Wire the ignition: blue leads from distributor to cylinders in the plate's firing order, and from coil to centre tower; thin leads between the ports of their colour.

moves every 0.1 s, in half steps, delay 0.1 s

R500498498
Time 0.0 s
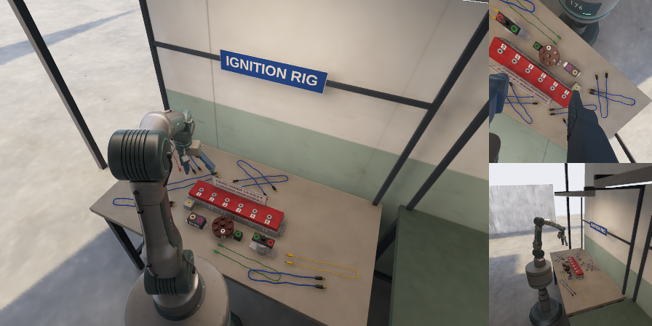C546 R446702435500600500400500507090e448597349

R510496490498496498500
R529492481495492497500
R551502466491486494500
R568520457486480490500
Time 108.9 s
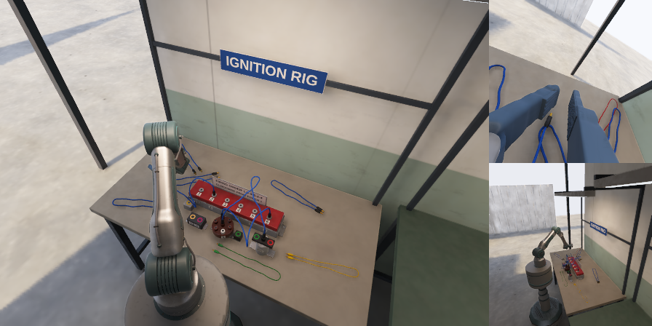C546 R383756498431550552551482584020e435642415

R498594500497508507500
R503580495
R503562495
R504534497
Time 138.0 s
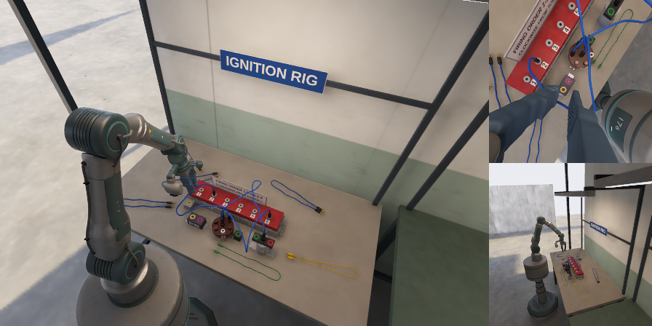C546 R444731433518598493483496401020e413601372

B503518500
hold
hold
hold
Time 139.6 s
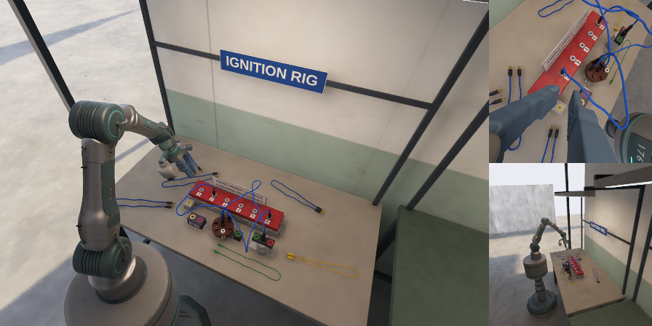C546 R444733458546588490488495401020e403611396

R534534598498494468500
R534532598498494468500
R534532598496494468500
R534532598496494468500
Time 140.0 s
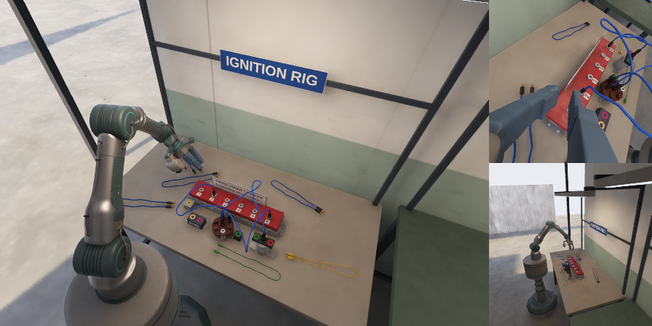C546 R451740479565576489490495401020e402627416

R534532598496492466500
R534534598498492466500
R533538594498492468500
R532546586498492468500
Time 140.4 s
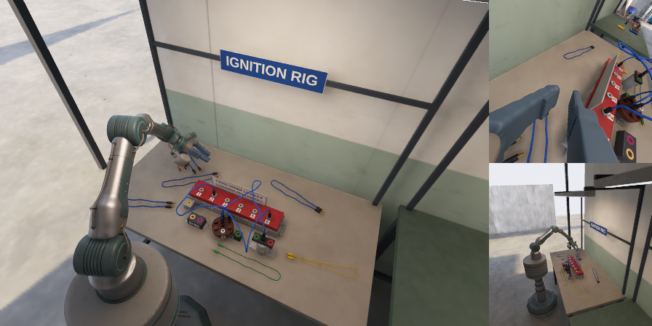C546 R458747499580559490492493401020e401650432

R523568559497494470500
R513590528497494474500
R505598507499494482500
R502592500500496490500
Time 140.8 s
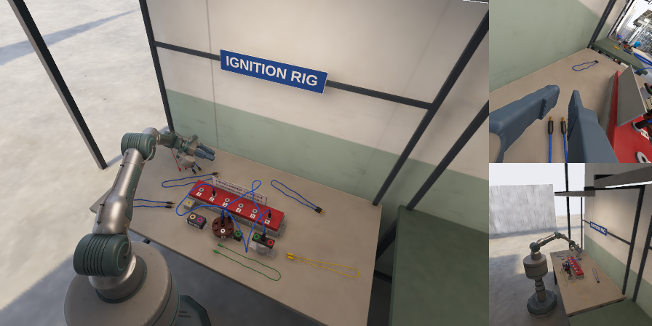C546 R463761513591541491494492401020e400678442

R501578496
R499562496
R500534498
hold
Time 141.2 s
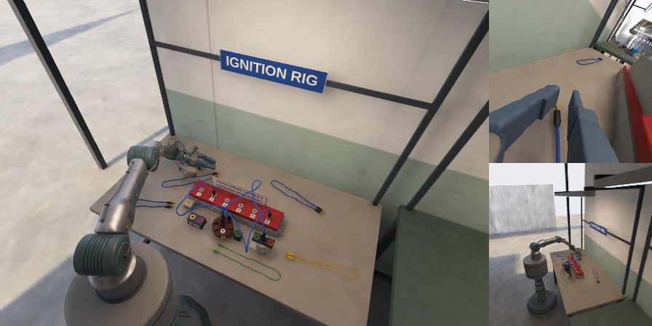C546 R463778513593537492495492400020e399695444

hold
hold
hold
hold
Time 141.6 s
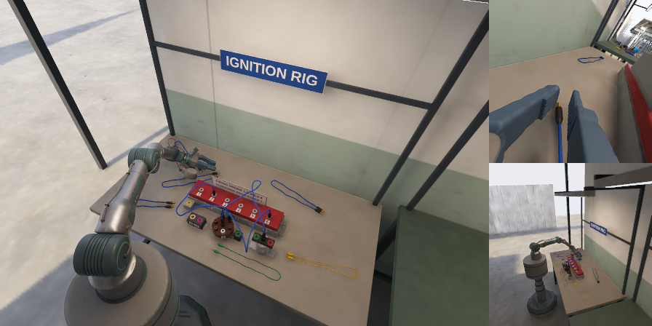C546 R463780513592537493495492400020e399696444

R500496498
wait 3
R501520494500492500504
R500542490500486500500
R500546488500488500500
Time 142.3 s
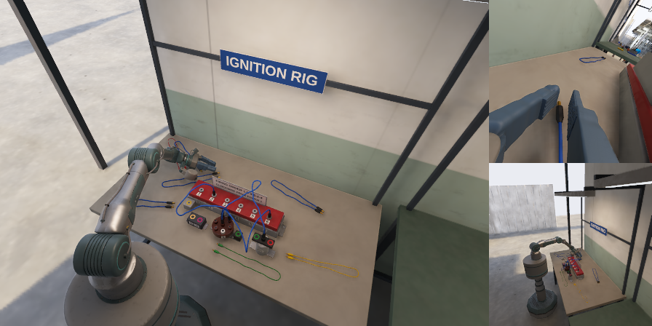C546 R463783513593537496499492400023e399696444

R499534494
R507530495
R508520499504496499476
R506510501
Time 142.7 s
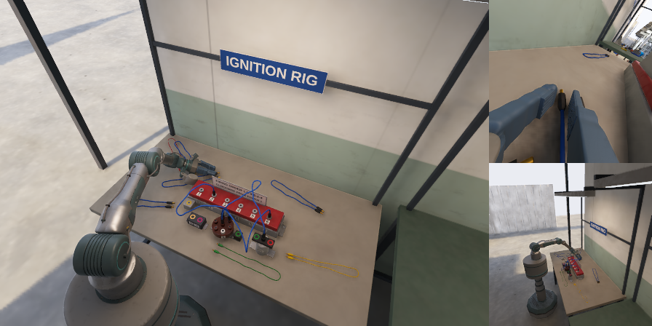C546 R462789512593537497500490400024e399701443

R507504503
hold
hold
R506502501
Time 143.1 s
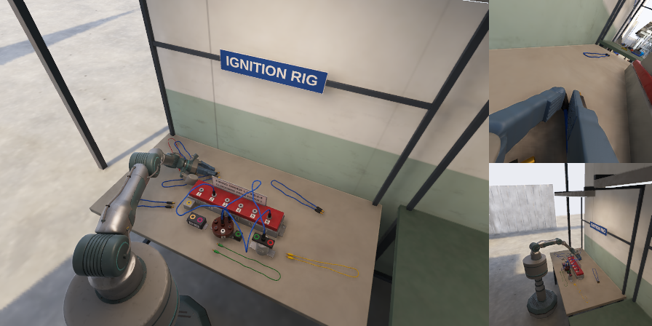C546 R462790512593538497500490400011e399702443

hold
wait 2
R508480501
R512454500504496501500
R521426494506502509500
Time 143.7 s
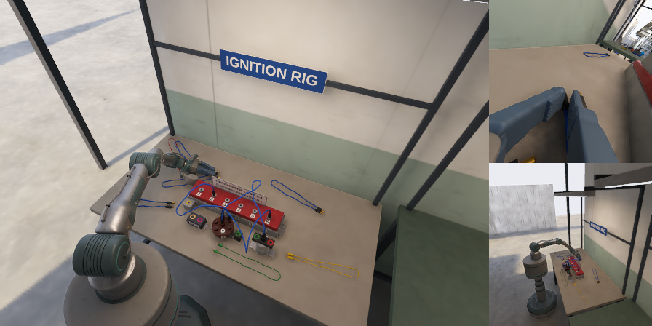C546 R462789512593537497500491400011e399701443

R532410488503506518500
R544404484505508526500
R546404484509516527500
R548406485511520528500
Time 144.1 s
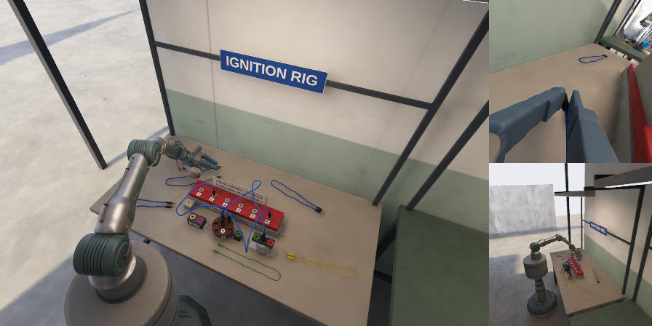C546 R468773510589546495497495400011e404681442

R548406483511522528500
R549404481509522529500
R549404479509520529500
R548408475509520529500
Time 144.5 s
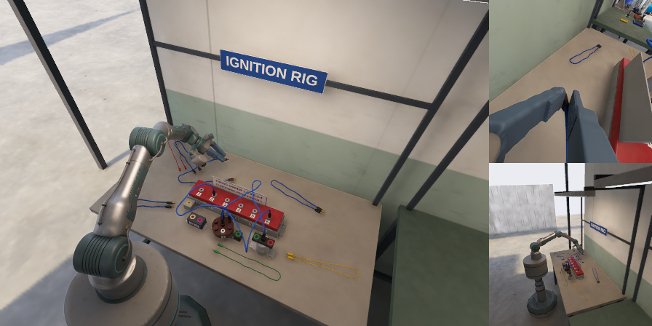C546 R478755507576563487483500401011e413663436

R547410469511520528500
R548412461511520528500
R549414455511520528500
R548416453509520529500
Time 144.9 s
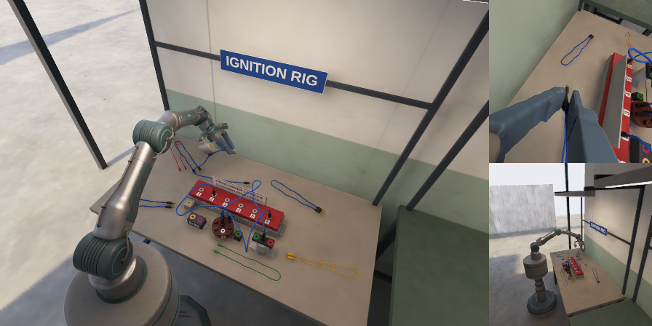C546 R489736502559579483469503405011e423650428

R546416453509518529500
R547416455509518527500
R546414453511520526500
R548414453511520528500
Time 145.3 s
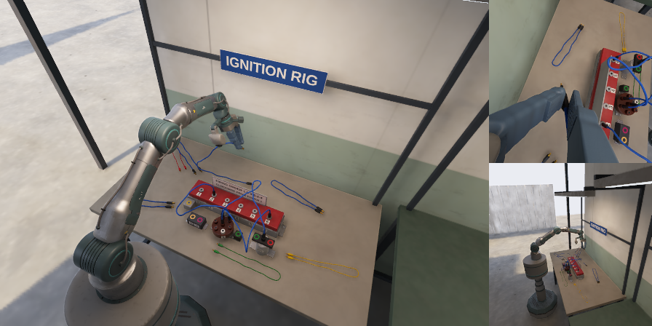C546 R499719492540590483457502410011e432643420

R546418453509520529500
R536446449509520529500
R518484444509522529500
R499528437509522529500
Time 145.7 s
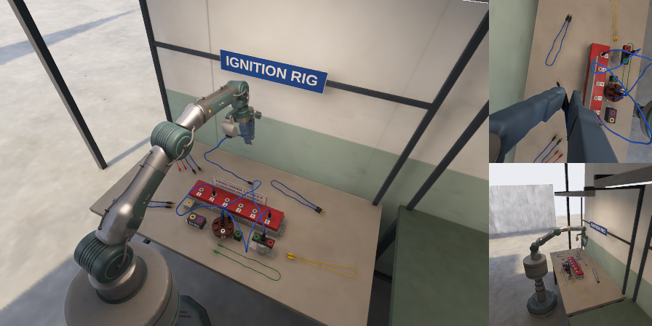C546 R509704483518597486444498417011e443643414

R484562434511520528500
R476580433511520528500
R474582434511520528500
R476584435511520528500
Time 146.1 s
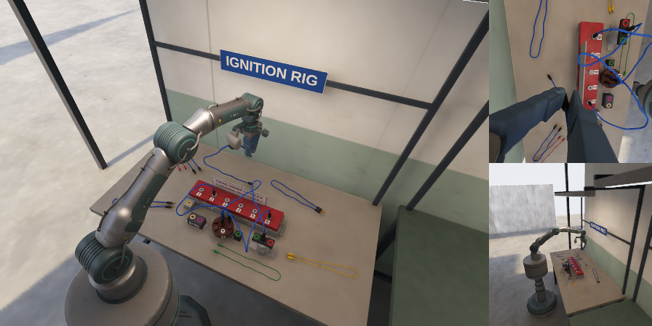C546 R507715470496600492433492426011e448636404

R478584435511520528500
R478580435509520529500
R478578435509518529500
R478580437511518528500
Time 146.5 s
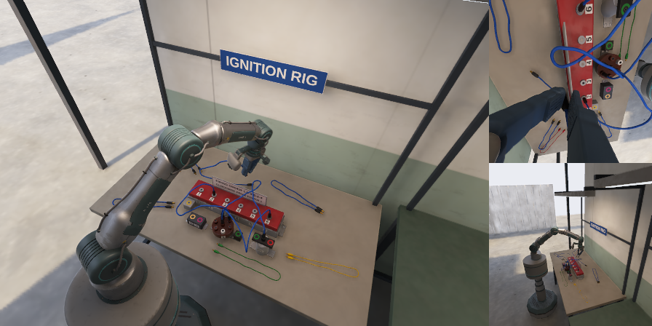C546 R503733457475597502426482435011e454635397

R479578439511518526500
R480572447508516523500
R484562458507512517500
R489554474504508511500
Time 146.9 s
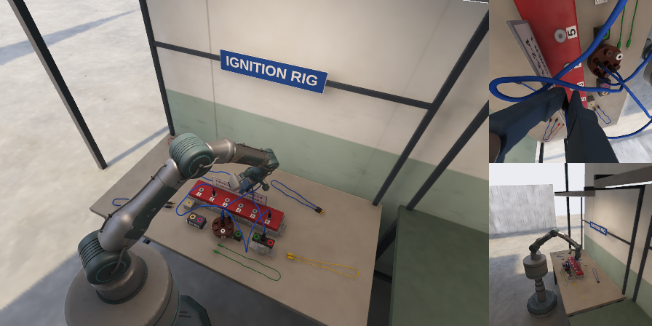C546 R499750445459590512423472443011e462638391

R493542483501506508500
R496524491
hold
hold
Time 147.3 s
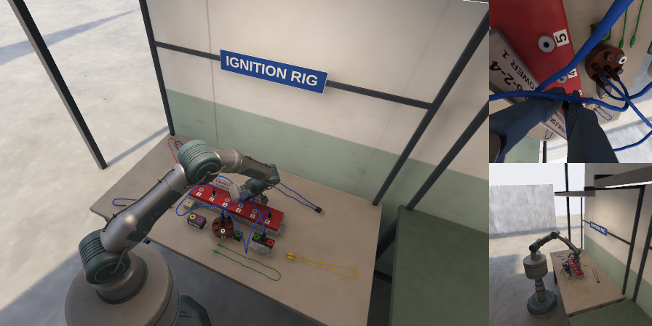C546 R498759441453587516422468446011e467643390

hold
R498498498
hold
R496498499
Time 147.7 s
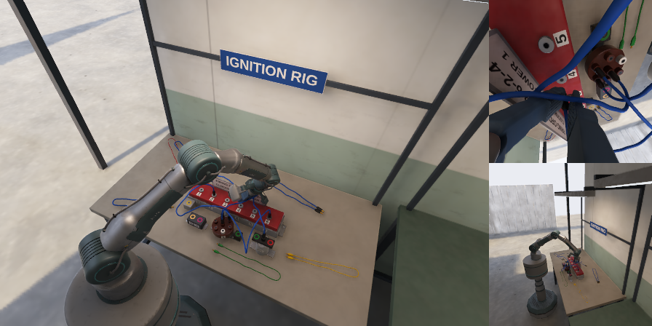C546 R498759441454587516422468446011e467643390

R496498499
hold
hold
R499514494503500504500
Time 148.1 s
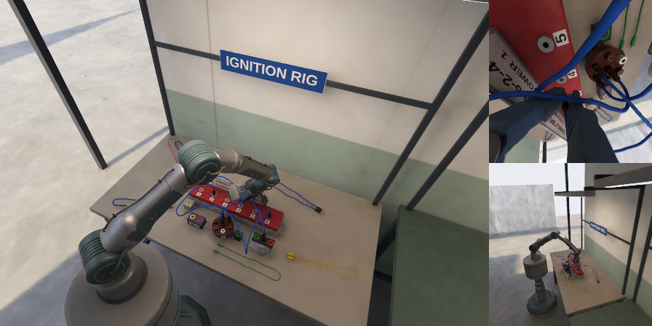C546 R498760441454587516422468446011e467643390

R499528492503502506500
R499528492
R499516496
R498508498
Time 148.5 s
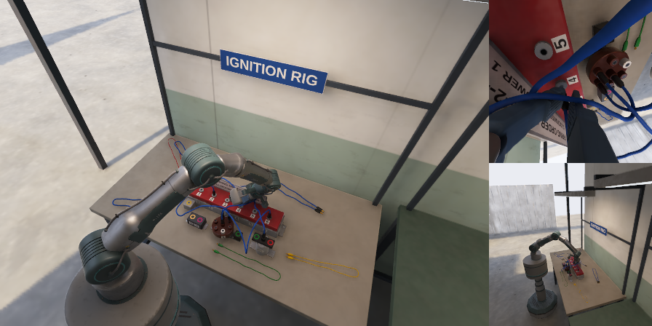C546 R498764441452586517422467446011e469646390

R496506499
R496504499
R495502497
R497504496
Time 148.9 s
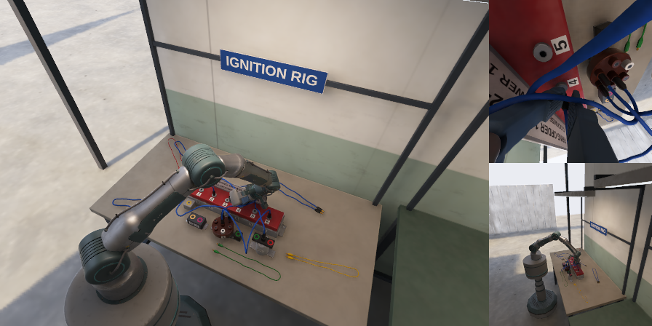C546 R498766440452586518422467446010e469647390

R498506498
hold
R496504501
R496506501
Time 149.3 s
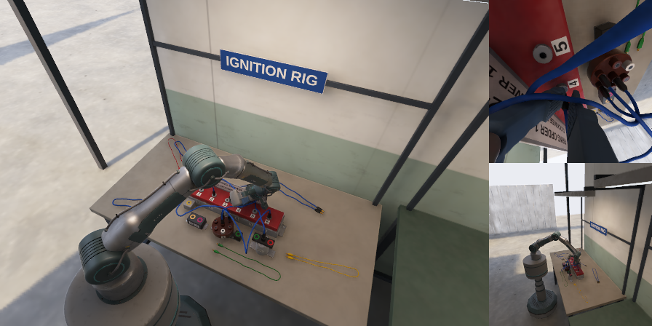C546 R498767440452586518422467446010e470648390

hold
hold
hold
hold
